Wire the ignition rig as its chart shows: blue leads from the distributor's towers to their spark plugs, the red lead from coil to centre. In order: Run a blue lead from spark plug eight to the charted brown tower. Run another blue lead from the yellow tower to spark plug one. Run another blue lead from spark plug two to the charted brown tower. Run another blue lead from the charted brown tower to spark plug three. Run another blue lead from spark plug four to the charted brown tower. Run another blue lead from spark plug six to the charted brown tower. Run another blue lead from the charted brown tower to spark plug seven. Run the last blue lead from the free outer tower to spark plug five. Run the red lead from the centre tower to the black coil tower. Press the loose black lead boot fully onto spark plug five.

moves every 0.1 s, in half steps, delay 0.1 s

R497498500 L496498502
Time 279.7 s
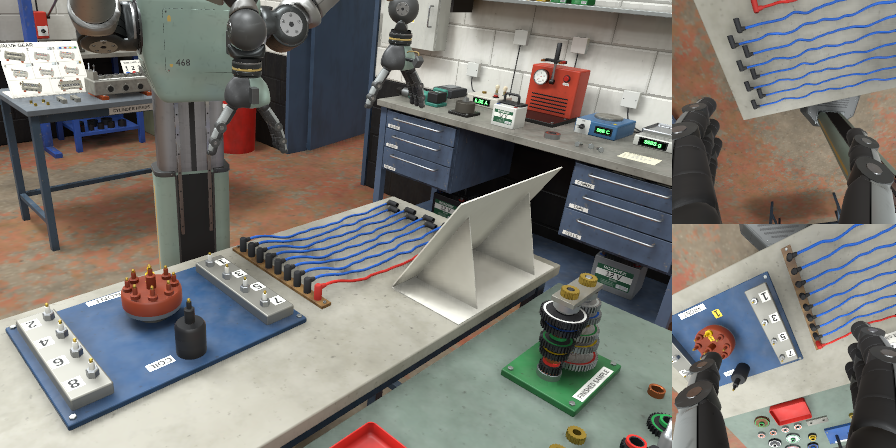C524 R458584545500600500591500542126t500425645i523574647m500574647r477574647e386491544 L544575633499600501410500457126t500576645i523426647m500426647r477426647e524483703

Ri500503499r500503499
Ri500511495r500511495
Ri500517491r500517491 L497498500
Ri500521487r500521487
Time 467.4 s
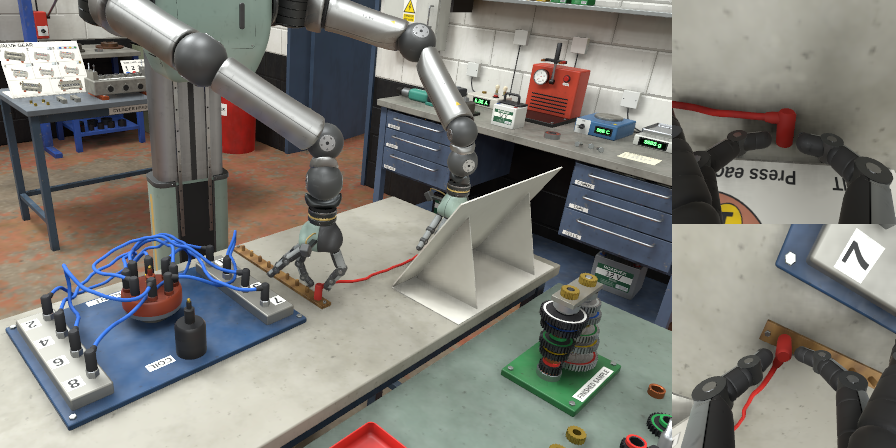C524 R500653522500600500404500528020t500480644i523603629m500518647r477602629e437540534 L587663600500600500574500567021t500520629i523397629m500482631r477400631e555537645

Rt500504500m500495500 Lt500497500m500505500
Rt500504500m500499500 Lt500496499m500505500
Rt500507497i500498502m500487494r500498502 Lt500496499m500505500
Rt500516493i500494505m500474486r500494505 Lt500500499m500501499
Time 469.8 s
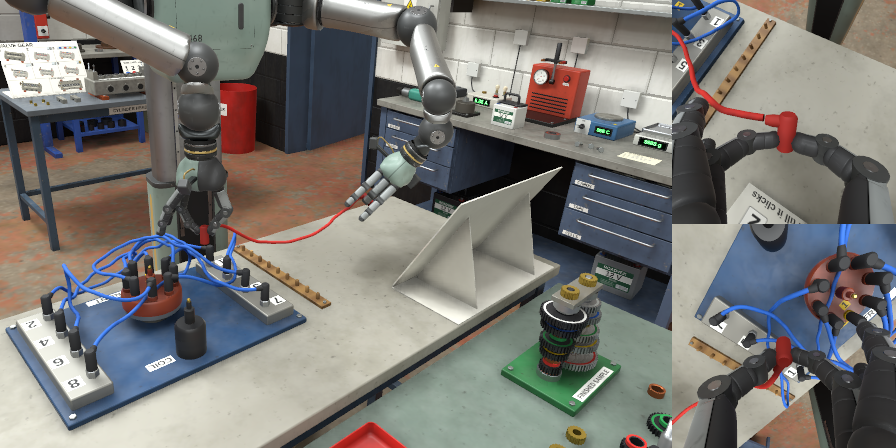C524 R439615505500600500400500506010t500485644i523578645m500513646r477580644e375508503 L523623568438577513531510594009t500516629i523420645m500489631r477420644e551527624

R400496476500496500500 L387498448515476535500e472556466
R429512482 L393498450513478531500e474560474
R464526492 L398498453511480527500e474558484
R487524498e501522498 L417500462506486519500
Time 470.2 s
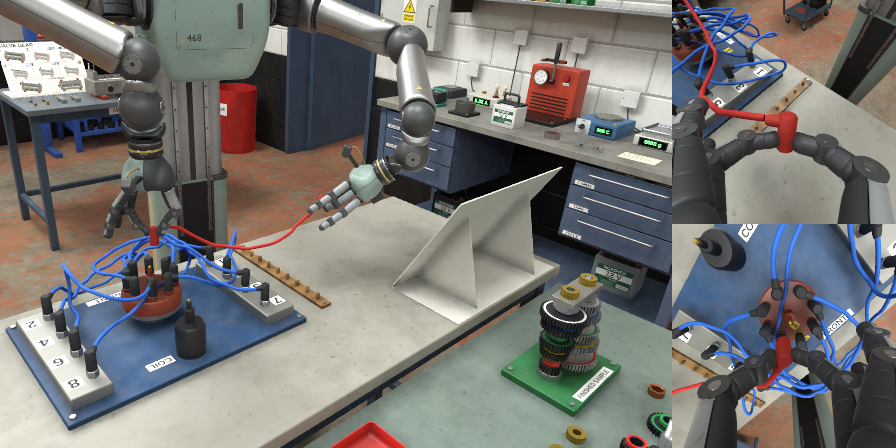C524 R417617500501600500400501502010t500485644i523578645m500513646r477579645e353508505 L495622555417556507510502599009t500516629i523420645m500489631r477420644e544541616

Re504516498 L442500474504492512500
L468498487500494507500
hold
hold
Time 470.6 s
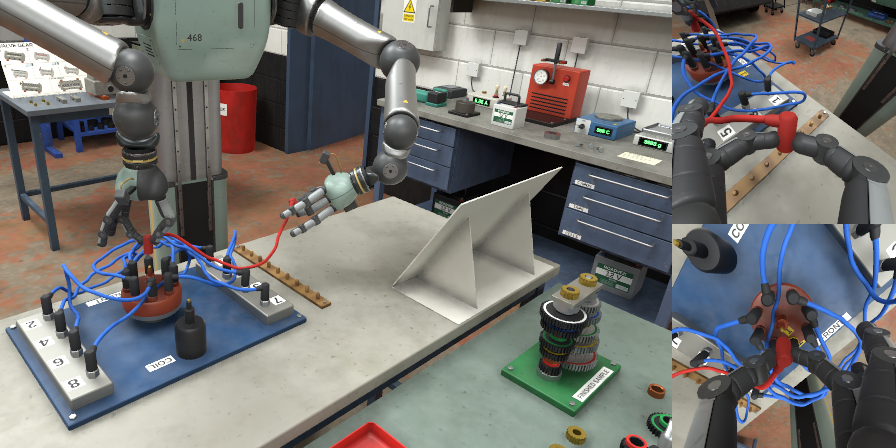C524 R417619499500600500400500502010t500485644i523578645m500513646r477579645e353510505 L484622550413549503504500600009t500516629i523420645m500489631r477420644e542546615

hold
hold
hold
hold
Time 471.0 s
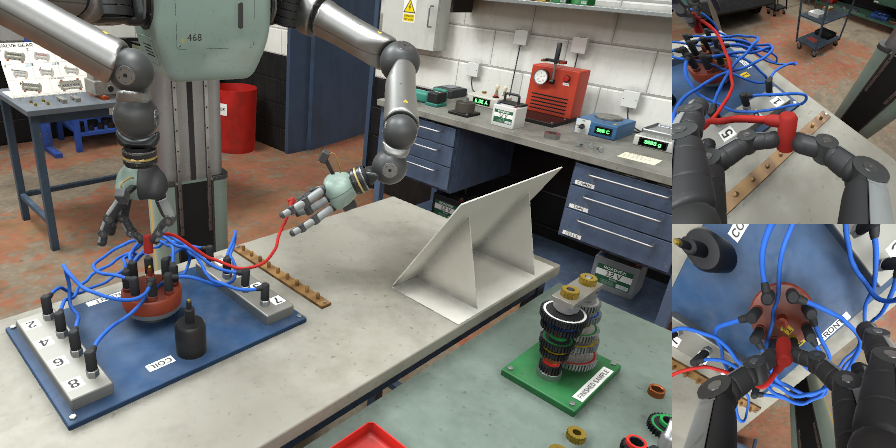C524 R417619499500600500400500502010t500485644i523578645m500513646r477579645e353510505 L484622550413549503503501600009t500516629i523420645m500489631r477420644e542546616

R504498505 L502500504
hold
R502498504 L499498504
hold
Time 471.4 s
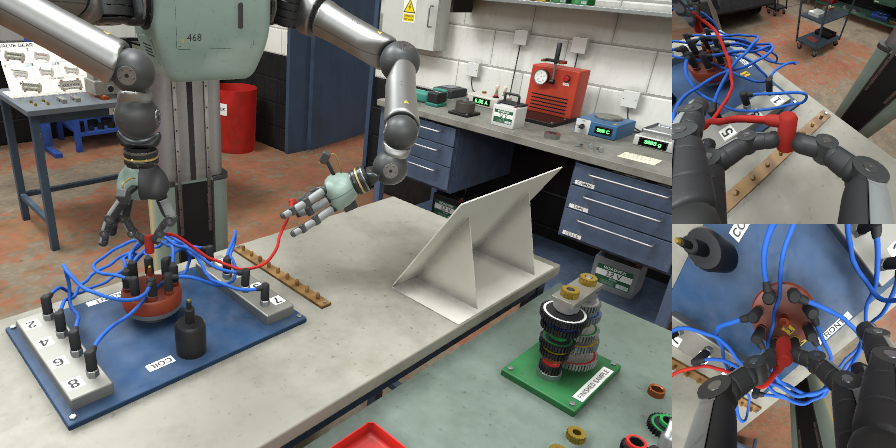C524 R417619500500600500400500502010t500485644i523578645m500513646r477579645e353510505 L484622550413549503503501600009t500516629i523420645m500489631r477420644e542546616

hold
hold
hold
R500514493504498501500 Le501508496
R499530487512498501500
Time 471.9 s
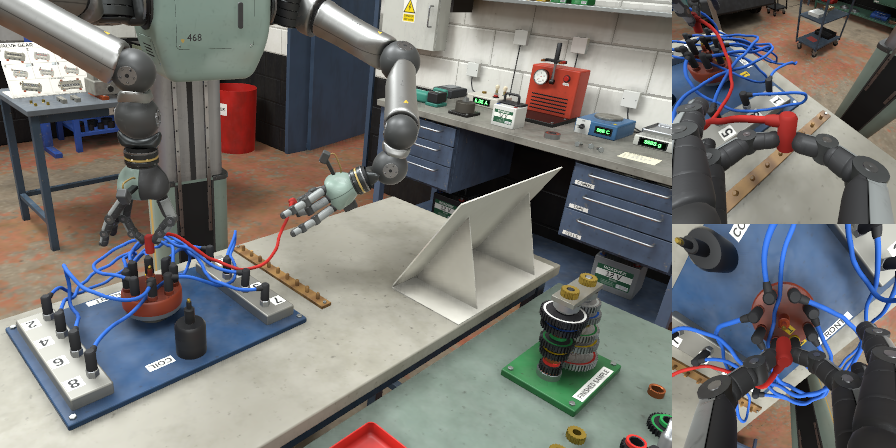C524 R417620499500600501400500502010t500485644i523578645m500513646r477579645e354511505 L484622550413549503504501600009t500516629i523420645m500489631r477420644e543547616

R498536489510500500500
R499532494
R499532502
R499530504500500500500
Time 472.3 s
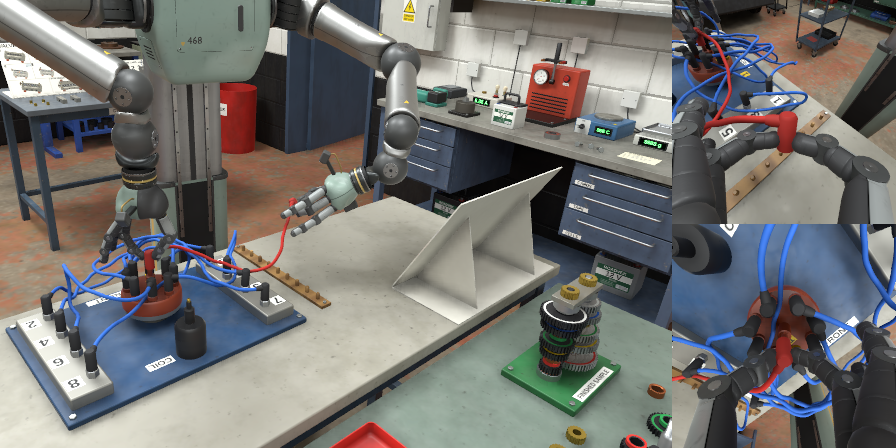C524 R417627497500600506400500501010t500485644i523578645m500513646r477579645e356515504 L484622550413549503503500600009t500516629i523420645m500489631r477420644e543547616

R500530503
R500530503
R499526502
hold
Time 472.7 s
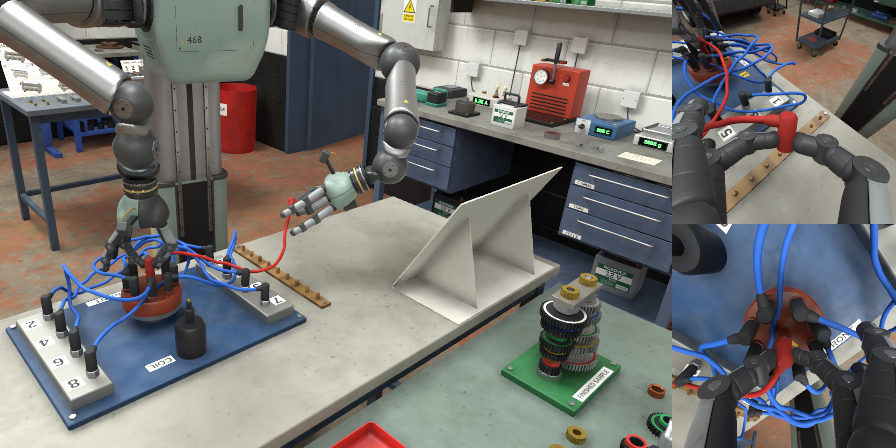C524 R417631497500600506400500502009t500486643i523578645m500513645r477579645e357518504 L484622550413549503503501600009t500516629i523420645m500489631r477420644e543547616

hold
R498516503
R498504503
R498490503
R499490502
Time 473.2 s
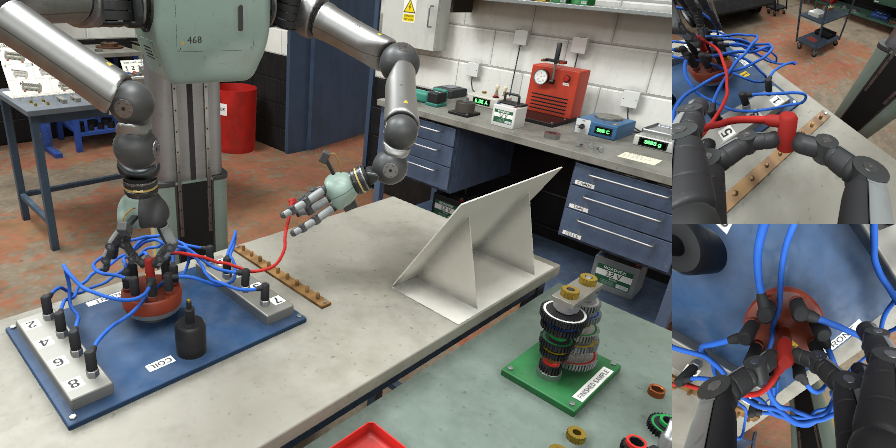C524 R417631497500600506400500502009t500486643i523578645m500513645r477579645e357518504 L484622550413549503503501600009t500516629i523420645m500489631r477420644e543547616

hold
hold
R500492503
Rt500519491m500470484r500499500
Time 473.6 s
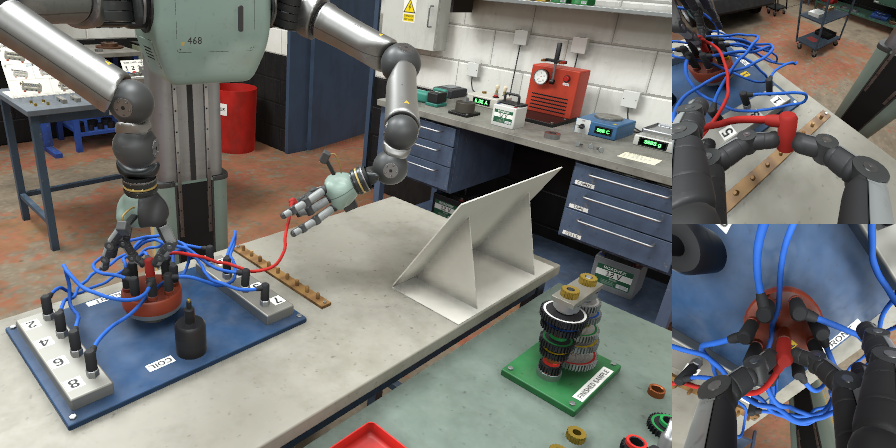C524 R417630497500600506400500502010t500485644i523578645m500513646r477579645e357517504 L484622550413549503503501600009t500516629i523420645m500489631r477420644e543547617

R500494503t500508497m500487495
R500498503t500500499m500501500r500501500
Rt500499500r500501500
hold
R500480503t500499500m500500499
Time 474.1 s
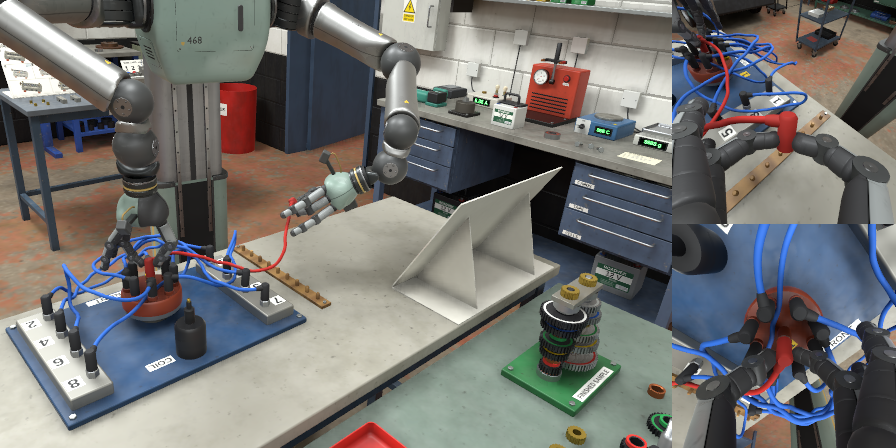C524 R417630497500600506400500502014t500484644i523578645m500516646r477579645e357517504 L484622550413549503503501600009t500516629i523420645m500489631r477420644e543547616

R502454504t500498500m500501500
R511426512500504500500t500494500i500506497m500506500r500505497
R522406528500510503500i500514492r500513492e506454502
R544410548500516503500t500495500i500517491r500515491e526454498
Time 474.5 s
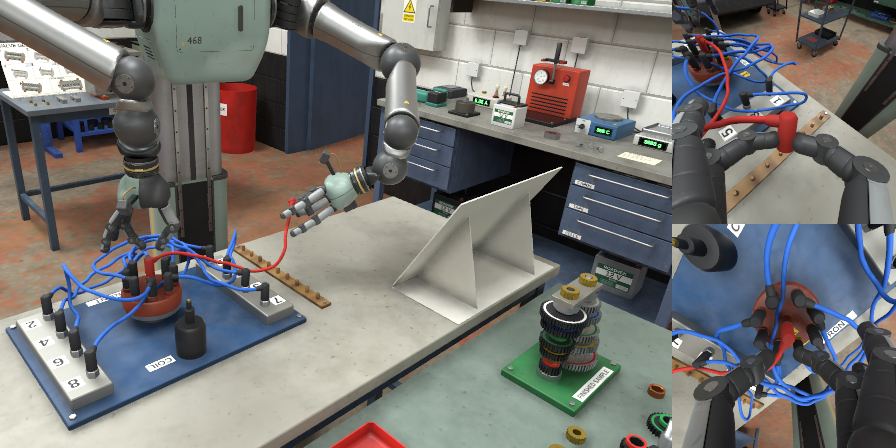C524 R419619499500600506400500504020t500481644i523580644m500518646r477581644e355513504 L484622550413549503503500600009t500516629i523420645m500489631r477420644e543547616

R565428565500522500500t500497501i500516490m500503500r500516490e547466496
R577452578501526491500t500498501i500512492r500512491e547486496
R583474584500528483500i500507494r500508494e533502494
R581486586499530473500t500499500i500504496e527510497
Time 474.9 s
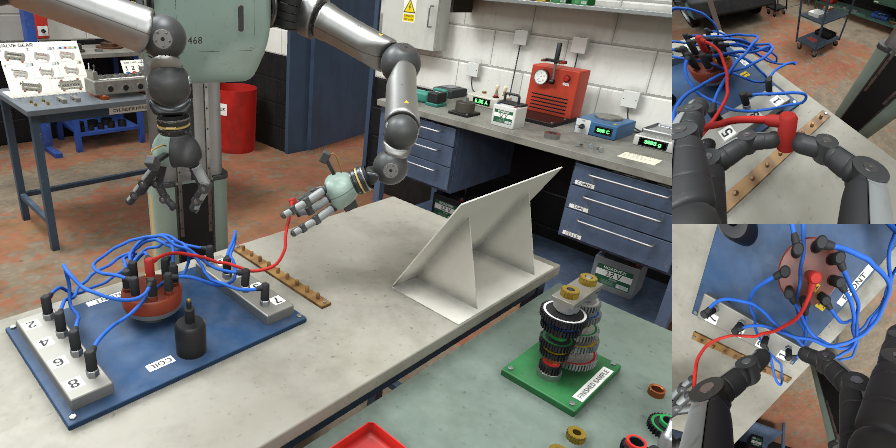C524 R437605515508600505403506524028t500477645i523599632m500522646r477599632e363506504 L485622550413549503503501600009t500516629i523420645m500489631r477420644e543547616

R580486585501530467500i500504496r500504496
R582484589504530463500i500504496r500503497
R583484584504528463500i500504496
R584490583504524466500r500504496
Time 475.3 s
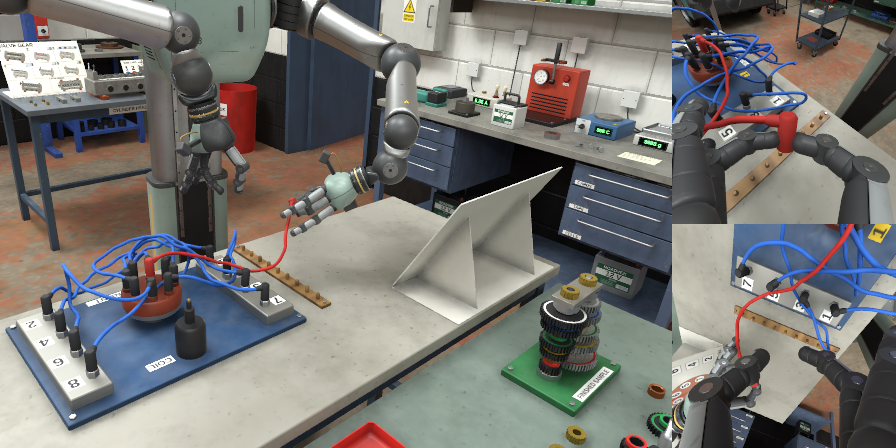C524 R453602531530595502413526542029t500476645i523599633m500523646r477600632e366509503 L484622550413549503503501600009t500516629i523420645m500489631r477420644e543547616

R584498578505520469500r500504496e566530497
R577516561504516476500e566536500
R567532547504510483500i500504496e564540503
R553536529e556536507
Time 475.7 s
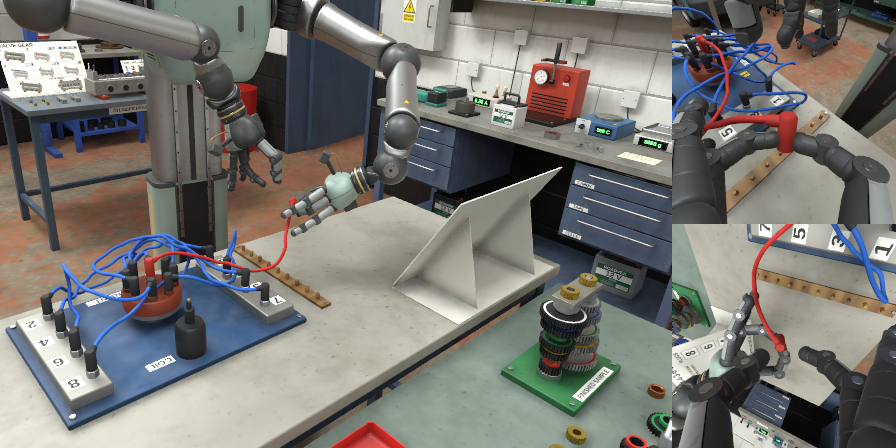C524 R473605547549587499428542555029t500476645i523598633m500523646r477600632e383517503 L485622550413549503503501600009t500516629i523420645m500489631r477420644e543547616

R538532519500502497500
R521520512
Ri500506494
R497500500
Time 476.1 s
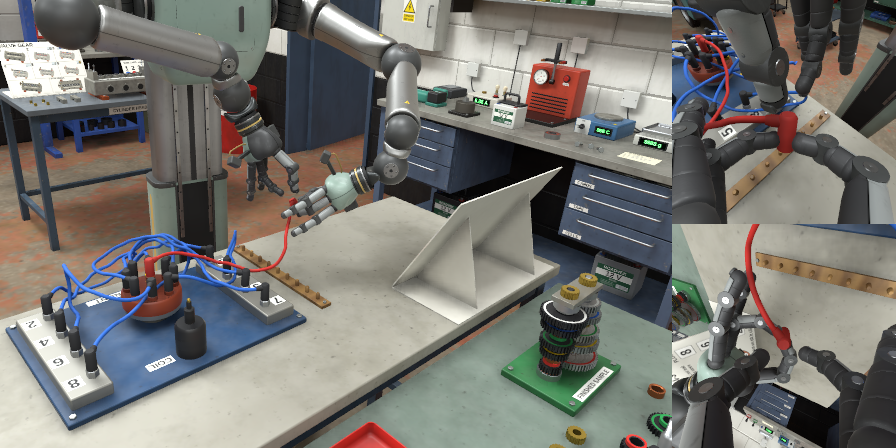C524 R479609550550587498429542556029t500476645i523598633m500523646r477600632e390521504 L485622550413549503503501600009t500516629i523420645m500489631r477420644e543547617

Ri500504496
Ri500504496
hold
Ri500504496
R497498500
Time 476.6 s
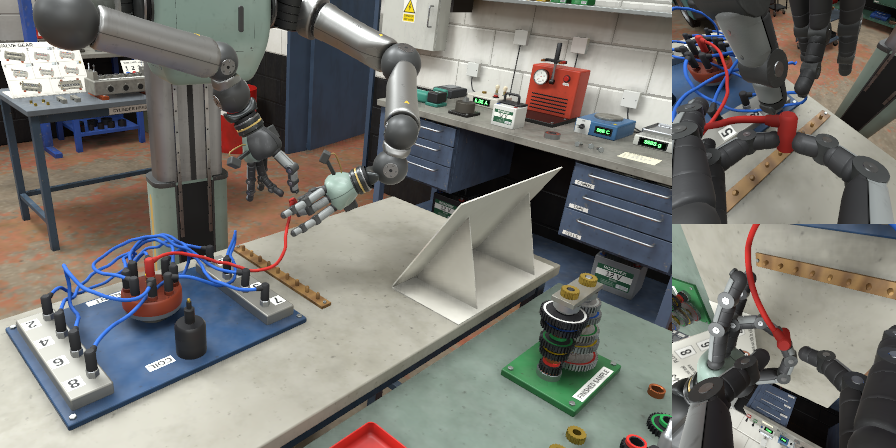C524 R479609549550587498429542556029t500476645i523598633m500523646r477600632e390521504 L485622550413549503503501600009t500516629i523420645m500489631r477420644e543547616

hold
hold
R505510503r500503498
R512522504498500499500t500504500m500496500
R513526502
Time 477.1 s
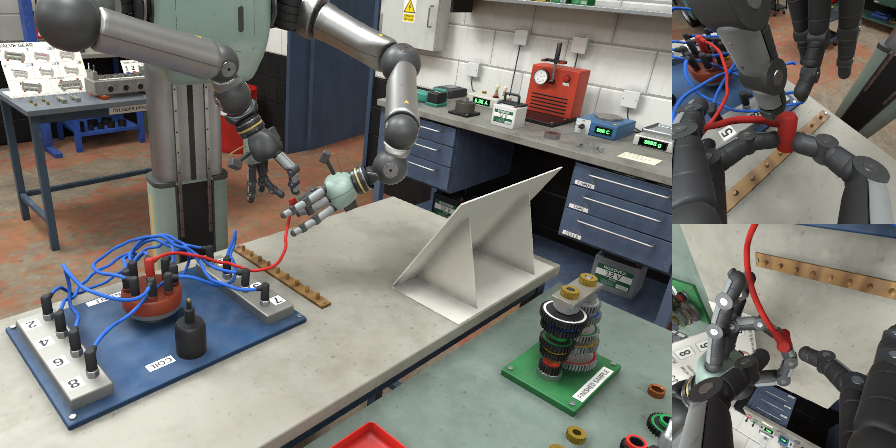C524 R480612549550586498429543555028t500476645i523598633m500522646r477601630e392523504 L484622550413549503503501600009t500516629i523420645m500489631r477420644e543547616

R512520501498502499500t500504500m500496500
R506512502t500504500m500496500
R500506503t500504500m500496500
R499502502t500504500m500496500
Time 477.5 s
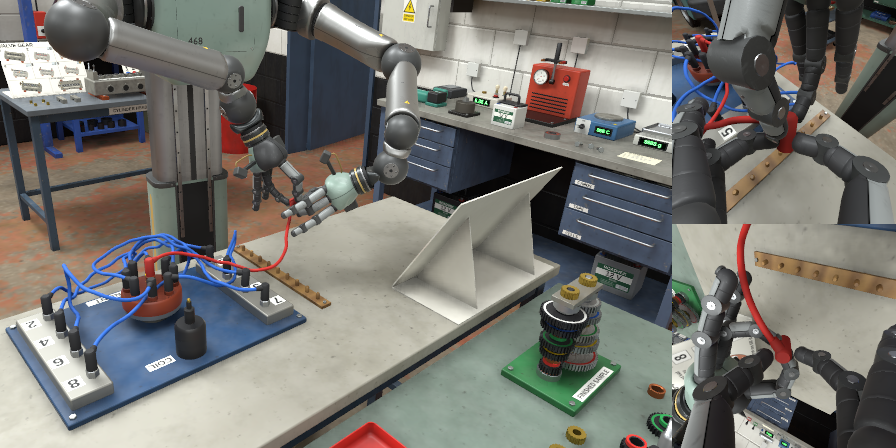C524 R482615549550586497429543556019t500481645i523598633m500518646r477602629e393526505 L485622550413549503503501600009t500516629i523420645m500489631r477420644e543547616

Rt500504500m500496500
Rt500499500m500496500
Rt500499500m500499500
Rt500509497i500503497m500487495r500498502
Rt500519492i500500499m500474487r500494505
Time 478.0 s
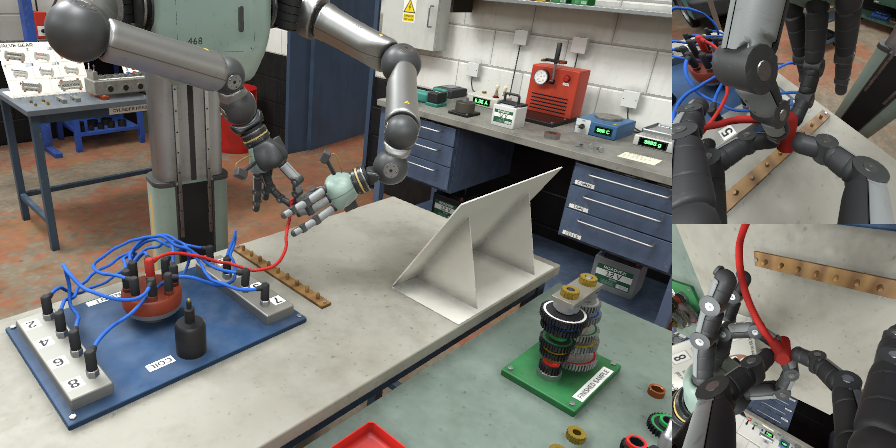C524 R482616549550586497429543556013t500482645i523598633m500514646r477602629e394526505 L485622550413549503503501600009t500516629i523420645m500489631r477420644e543547616

Rt500525488i500497502m500466479 Lt500492496m500513492r500501500
Ri500496503r500494505 L499498502t500497499m500505498r500501500
Ri500496503m500466479r500494505 Lt500501500m500500501r500499500
Rr500494505 Lm500499500r500499500
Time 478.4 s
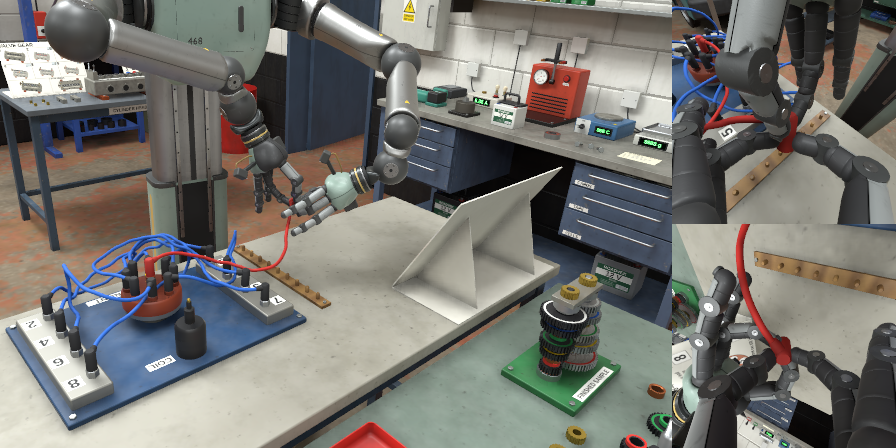C524 R482616549550586497429543556010t500485644i523590639m500512646r477596635e394526505 L485622550413549503503501600010t500517629i523420645m500489632r477420644e543547616

Ri500499500r500493505 L499498502t500501500
Lt500501499m500498499
R497496500500502500500 L503496502t500503500m500496500
R489488495506512502500r500498501 L520486502t500507501i500493496m500492500r500493496
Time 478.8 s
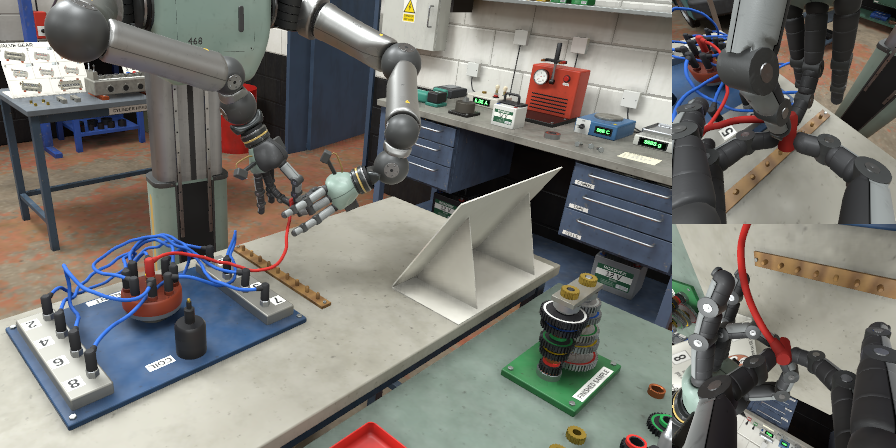C524 R482616549550586497429543556010t500485644i523586642m500512646r477589640e394526505 L485622550413549503504501600013t500518629i523420645m500487631r477419644e543547616

R480480486513524502500i500504498r500497502 L542476503500502497500t500510500i500487492m500490500r500488493
R478484472524544504500 L568472511493506483500t500506500i500486492m500492499r500488492
R476494464534560507500 L583478521484510464500t500502499i500487491r500489493
R479498461537568506500e467506494 L579494531477518445500t500499500i500489492r500491493
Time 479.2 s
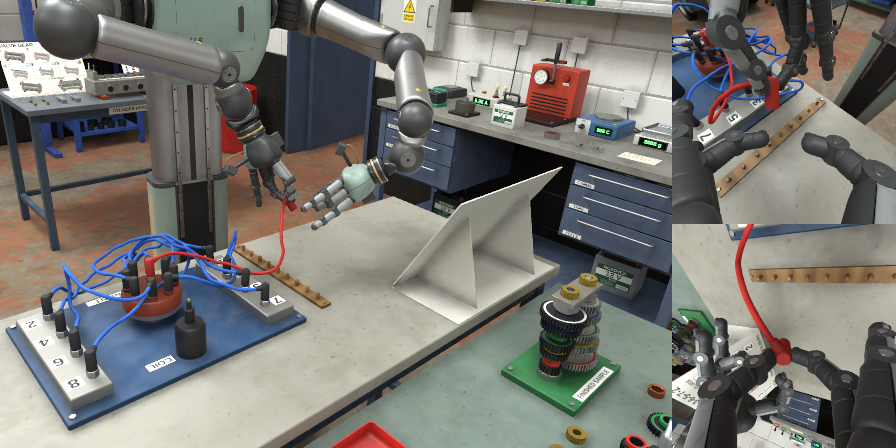C524 R478613544547588497450529582010t500485644i523588641m500512646r477586642e387526503 L500617552420560502508506599030t500526629i523406636m500478631r477407637e547538619

R479500463537570506500e474504499 L562510536475524434500t500499500r500491493
R481500467534572507500i500499500r500501499e482506497 L552516537478528431500i500495496r500493494
R481500467534574507500e486508500 L551518535480532430500
R482498466534576507500i500498501e488502499 L555518536483534430500
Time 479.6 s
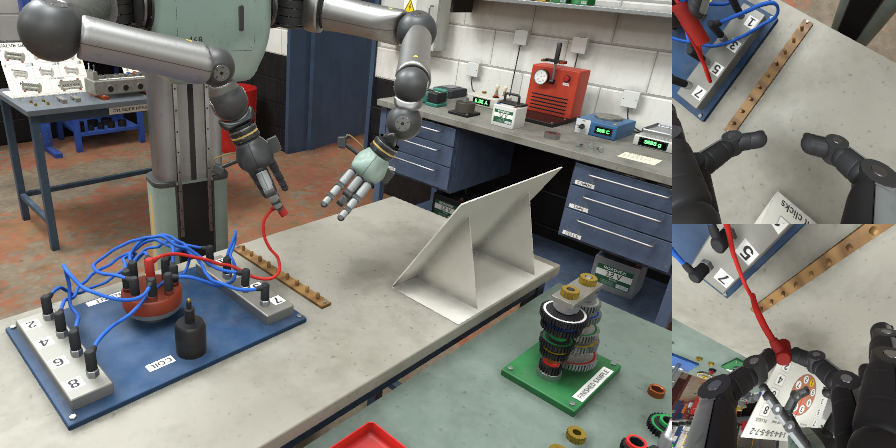C524 R474613536541591497502502600010t500485644i523587641m500513646r477586642e382527503 L514622560460592502535513593030t500525629i523398630m500477631r477398630e552526627

R484498467531574507500i500495503r500498501 L554518535490532434500i500499499e501466496
R486498471531574507500 L548518533495524448500e499478492
R485498472530574509500r500496502 L537512524497516466500e499490494
R483498471529576508500e500502503 L521508515498510482500e500496497
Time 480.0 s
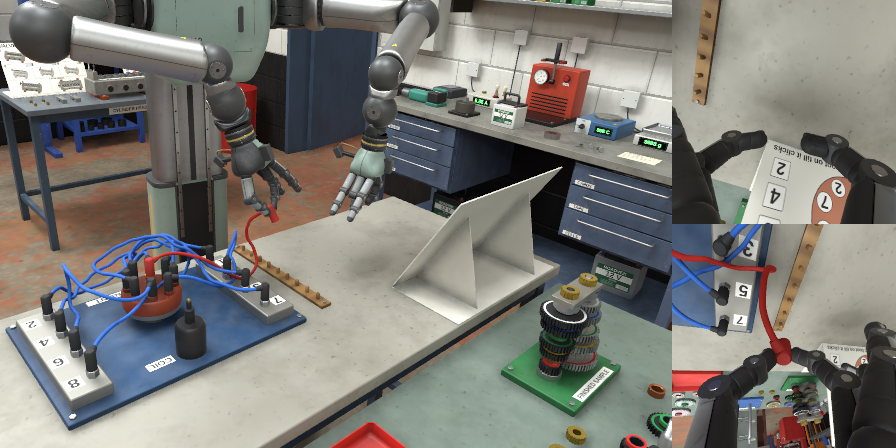C524 R471613529535594498555481581010t500485644i523583643m500512646r477584642e380528503 L526626566497600500555501584030t500525629i523398630m500477631r477397629e553521628

R486498471526576508500e497508500 L505502506
R485498472526576508500r500497501e499514502
R483500471525576510500e500508500
R484498467523576509500r500497501e504500501
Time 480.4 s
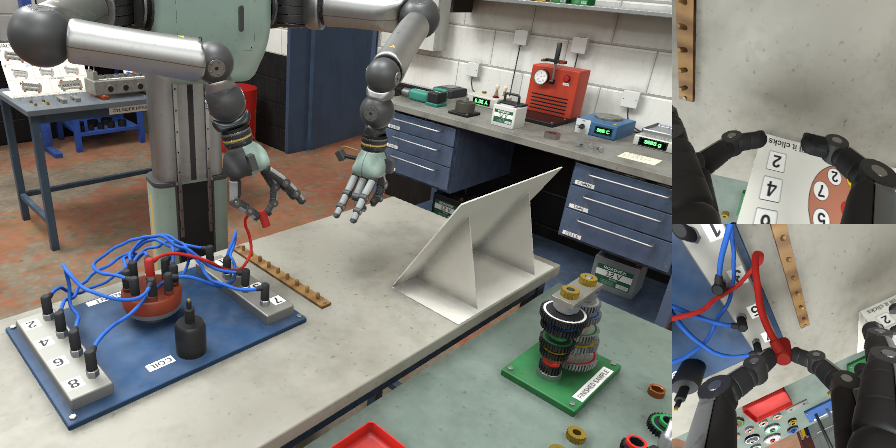C524 R468613522528596498591474533010t500485644i523582644m500512646r477581644e379529503 L527626567500600500556500583030t500525629i523398630m500477631r477397629e553521628

R484498467520578509500r500497501
R481498465519580511500e507494500
R479500463518578513500e513480499
R477498452514574515500e516468499
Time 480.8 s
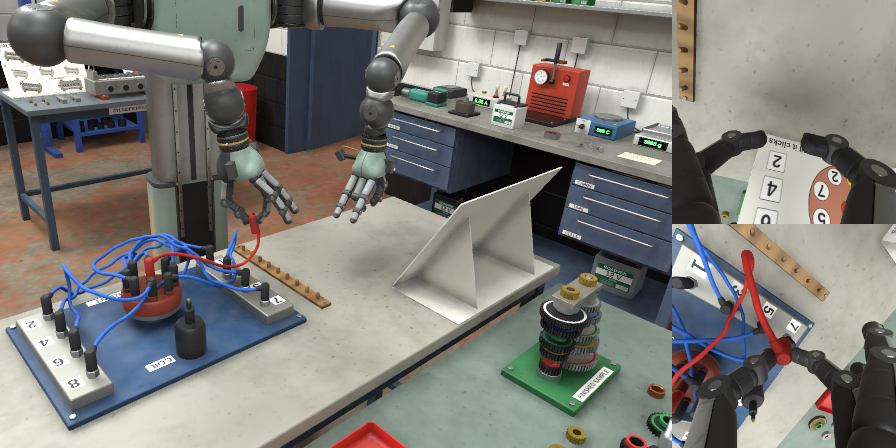C524 R464613514520598499594481472010t500485644i523582644m500512646r477578645e380527503 L527626567500600500556500583030t500525629i523398630m500477631r477397629e553521628

R471498441510566517500e521454498
R461498416507540522500e525446503
R451500395503514524500e531436505
R445500386500502517500e521448505
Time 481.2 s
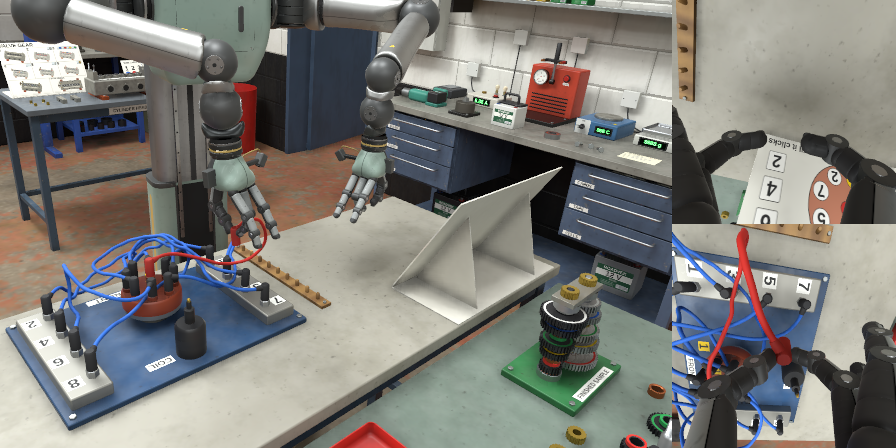C524 R455613496504600500582497442010t500485644i523582644m500512646r477578645e384515503 L527626567500600500556500583030t500525629i523398630m500477631r477397629e553521628

R444500388499498509500e502482501
R445502391e491498499
R447506402
R464518436
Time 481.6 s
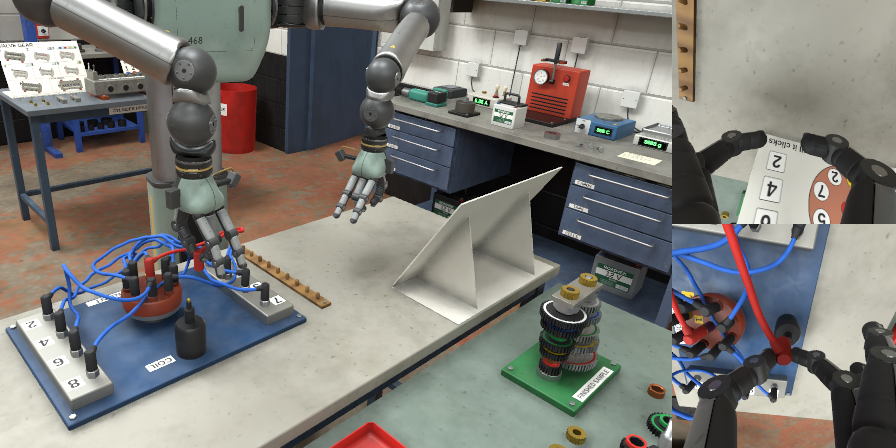C524 R444614472500600500582500443010t500485644i523582644m500512646r477578645e382513503 L527626567500600500556500583030t500525629i523399630m500477631r477397629e553521628

R483532471
R496526495
hold
hold
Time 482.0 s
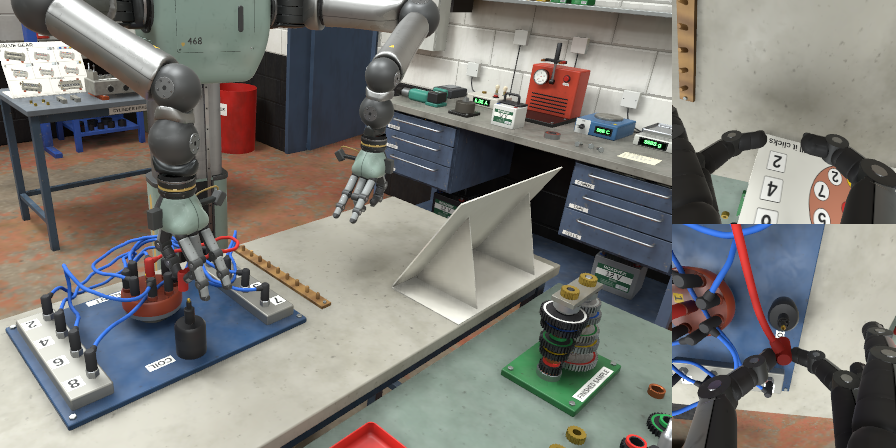C524 R442619468500600500582500443010t500485644i523582644m500512646r477578645e383516503 L527626567500600500556500583030t500525629i523399630m500477631r477397629e553521628

hold
hold
hold
hold
hold
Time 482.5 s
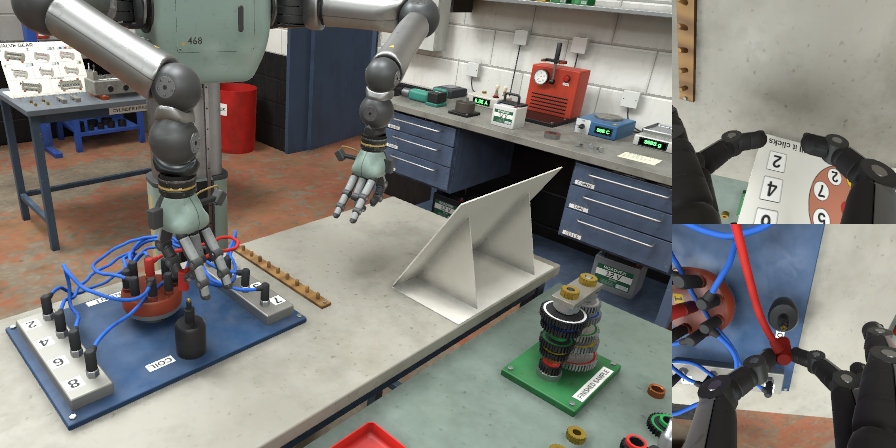C524 R442619468500600500582500443010t500485644i523582644m500512646r477578645e383516503 L527626567500600500556500583030t500525629i523399630m500477631r477397629e553521628

hold
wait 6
R503512509500500497500
R507528515499500494500
R504532512
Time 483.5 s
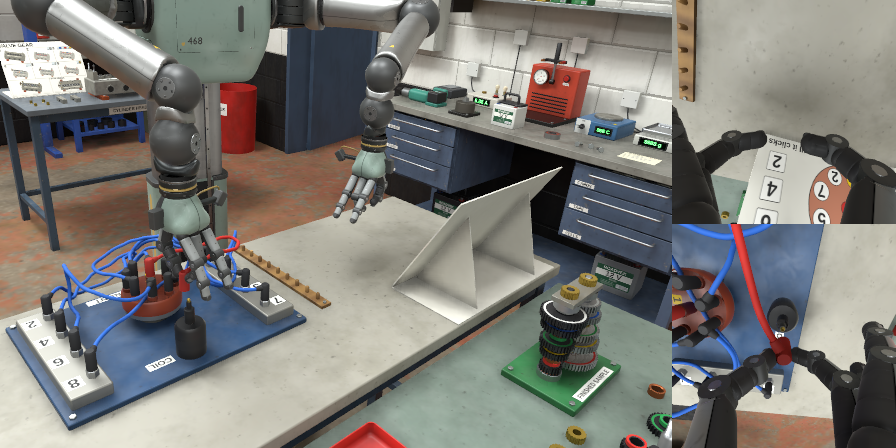C524 R442621469501600500582499443010t500485644i523582644m500512646r477578645e382518502 L527626567500600500556500583030t500525629i523399630m500477631r477397629e553521628

R500530507
R499530504
R499528502
R498528503
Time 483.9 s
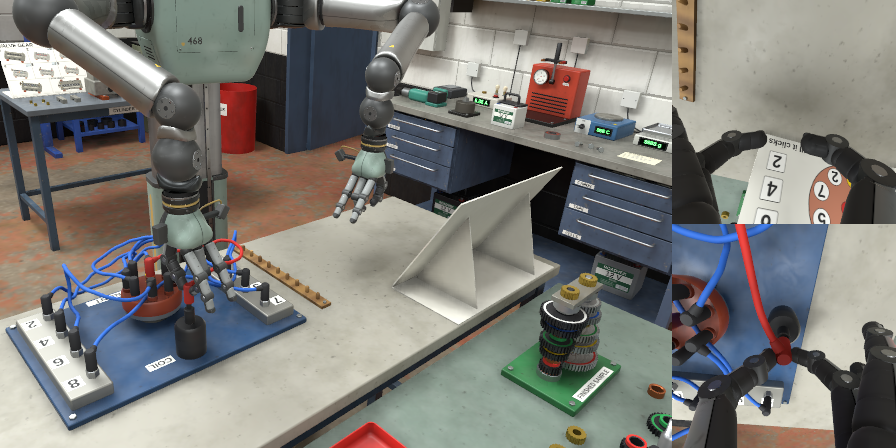C524 R443627470502600499582498443010t500485644i523582644m500513646r477578645e383521503 L527626567500600500556500583030t500525629i523399630m500477631r477397629e553521628

R498530503
R498526503
hold
hold
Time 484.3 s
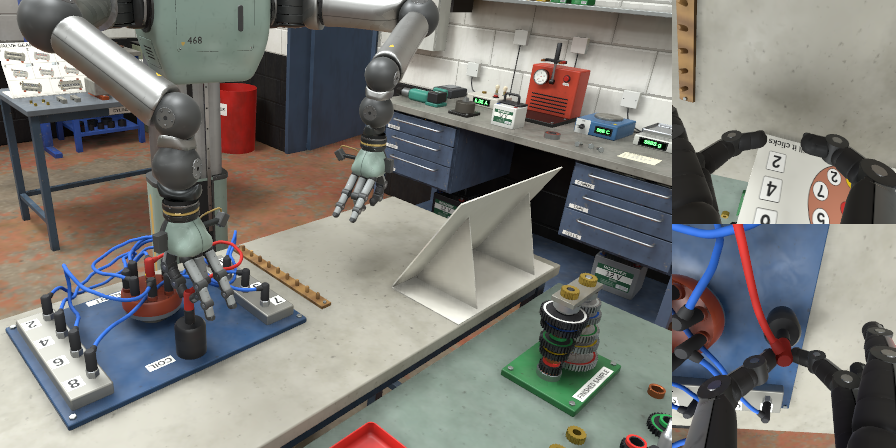C524 R443630470503600499582497443009t500486643i523582644m500513645r477578645e384523503 L527626567500600500556500583030t500525629i523399630m500477631r477397629e553521628

R498516503
R498502503
R499490504
R499490504
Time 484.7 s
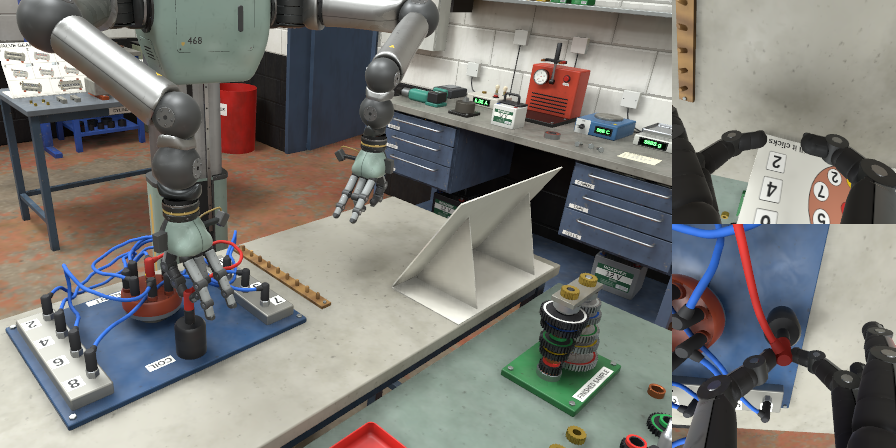C524 R443630470502600499582498443009t500485644i523582644m500512646r477578645e384523503 L527626567500600500556500583030t500525629i523399630m500477631r477397629e553521628

R499490504
hold
hold
R499494504t500518492m500473486
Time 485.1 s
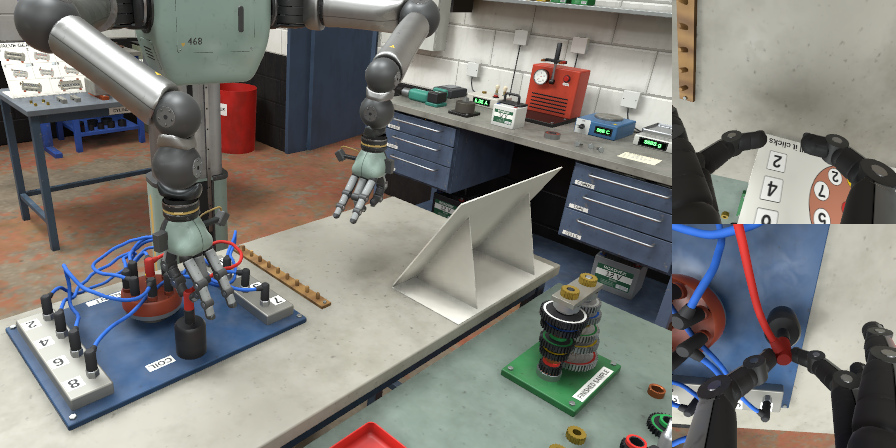C524 R443630470502600499582498443010t500485644i523582644m500512646r477578645e383523503 L527626566500600500556500583030t500525629i523399630m500477631r477397629e553521628

R499496504t500506498m500490496
Rt500499500m500500501
R499492504m500501500
R499470502t500499499
R501446506500496500500m500500499
R508430523500474500500t500497500i500503499m500503499r500503499
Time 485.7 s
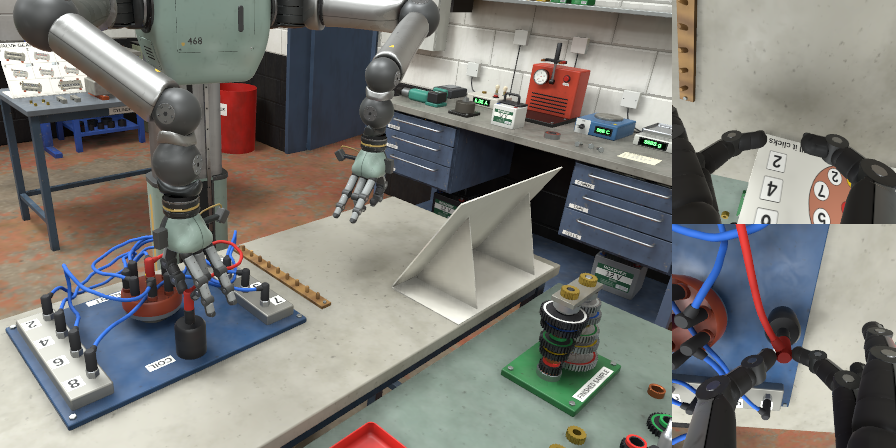C524 R443626470503600499582497443013t500483644i523582644m500514646r477578645e382519502 L527626567500600500556500583030t500525629i523399630m500477631r477397629e553521628

R517430541499448502500t500493501i500511493m500507500r500512493
R527456556499430502500i500514490m500507500r500514492e521460505
R534484563499422502500r500514492e533474506
R534496563499418502500i500509493m500503501r500511493e537484506
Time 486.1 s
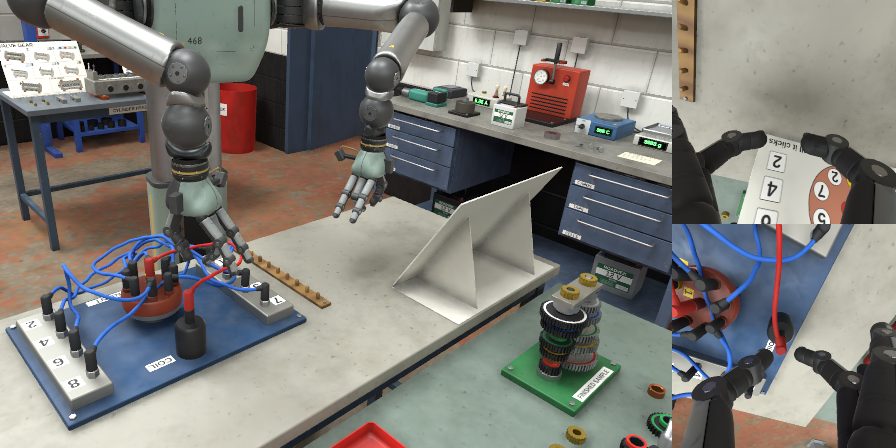C524 R448614479502600499598498482024t500478644i523593637m500520646r477589639e384511503 L527626567500600500556500583030t500525629i523399630m500477631r477397629e553521628

R531500561499416502500i500508494r500509493e540480509
R528500558499416502500r500508494e538482509
R529498557500416500500e538486509
R529498557500416500500i500501499e539486510
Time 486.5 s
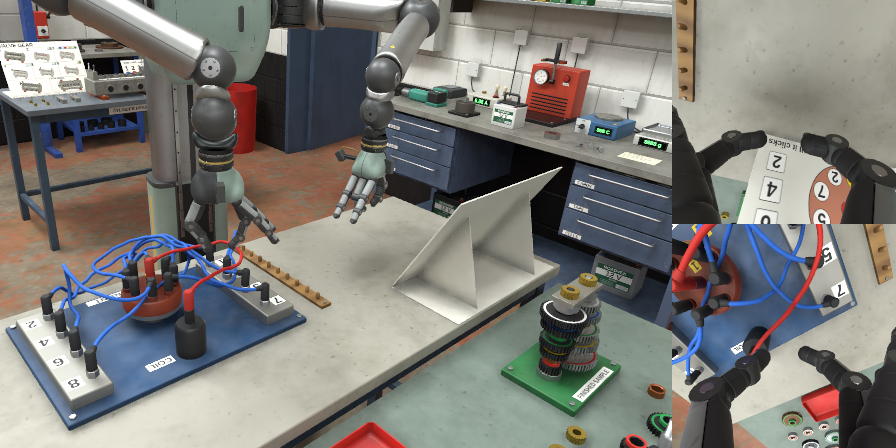C524 R455614492501600500590499544028t500477645i523602630m500522647r477601631e391507505 L527626567500600500556500583030t500525629i523399630m500477631r477397629e553521628

R529498557499418502500e542484513
R529498559499418502500e547484516
R533500562502418501500e551486518
R530518562502420501500e549496517
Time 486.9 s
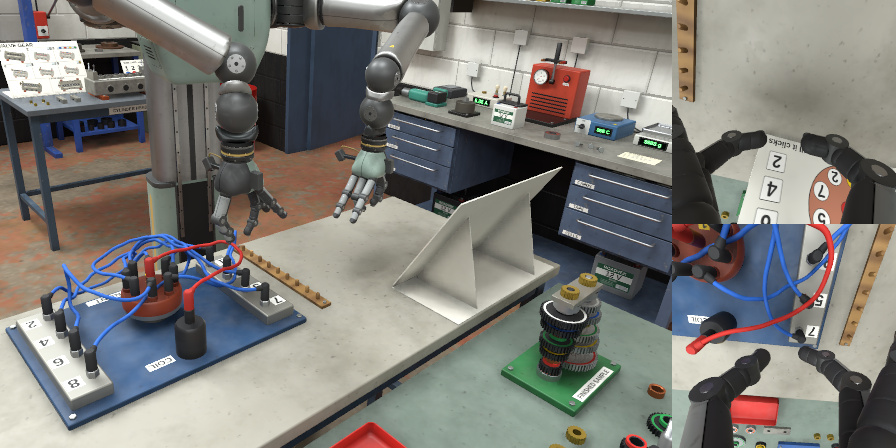C524 R462614503500600499553500585028t500477645i523602629m500522647r477602630e397503507 L527626567500600500556500583030t500525629i523399630m500477631r477397629e553521628

R525536559500428500500r500501499e552512517
R511554540500450500500e539528510
R500566517501476498500e522552500
R492566504e506562495
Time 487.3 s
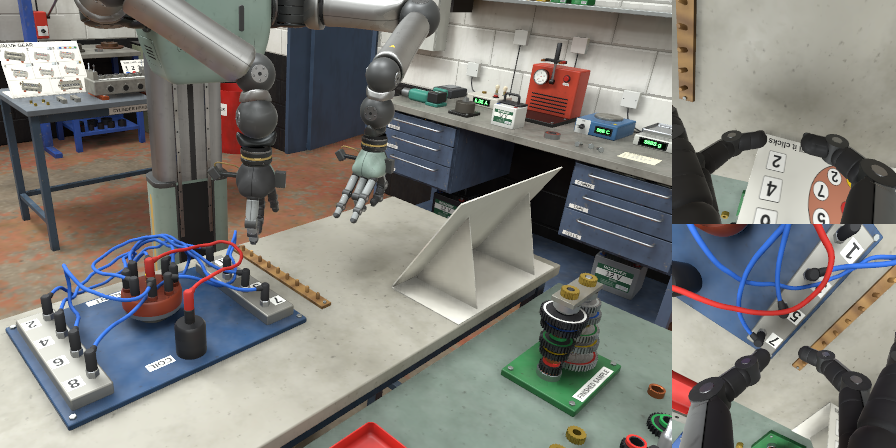C524 R467621514499600500504500600028t500477645i523602629m500522647r477602630e407505510 L527626567500600500556500583030t500525629i523399630m500477631r477397629e553521628

R490550500e501550496
R493528500498500499500
hold
L498498503
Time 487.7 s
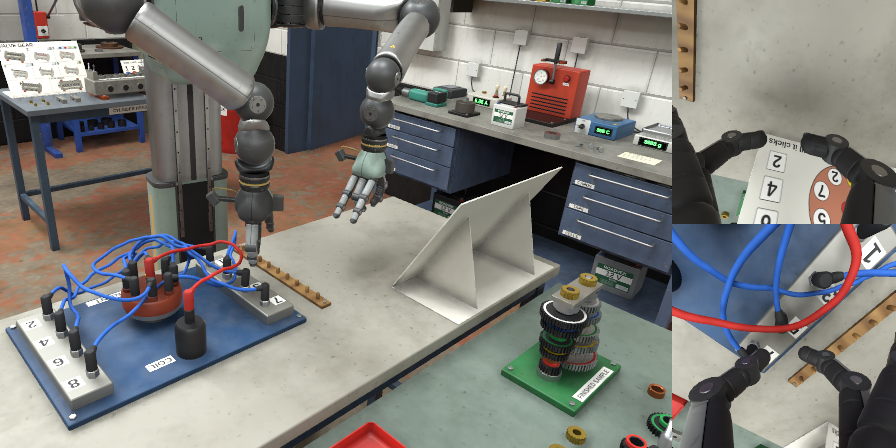C524 R466633515500600500500500600028t500477645i523602629m500522647r477602630e408515509 L527626566500600500556500583030t500525629i523399630m500477631r477397629e553520628

hold
R497500500t500501501m500497500r500501499
R496504499t500504501m500494500
R493510500t500504500
